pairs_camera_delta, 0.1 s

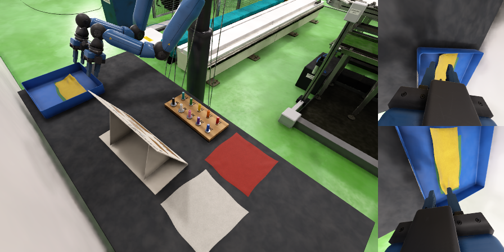R -645 -378 1173, -36 82 45, -63 14 -76, 30. L -527 -283 1092, -36 82 45, -63 15 -76, 30. Base. Camera 786, 3 -66 -75

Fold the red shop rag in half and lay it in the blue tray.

R: position x=+0 y=+0 z=+0 rotation rx=+0.0 ry=+0.0 rz=+0.0 | L: position x=+0 y=+0 z=+0 | base forward=-11 left=+29 turn_left=+0.0
